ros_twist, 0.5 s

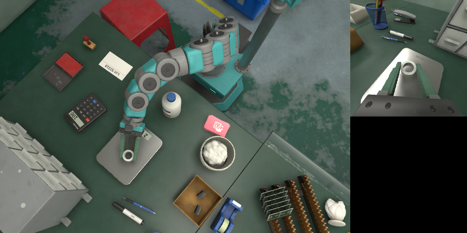R 697 68 56, 71 35 -61, 44 -90 0, 41. Camera 662 265 1060, -19 -15 -97, -64 77 0

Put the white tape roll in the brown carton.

twist: {linear: {x: -0.025, y: 0.217, z: 0.074}, angular: {x: -0.12, y: 0.17, z: 0.55}}
gripper: {position: 0.031}
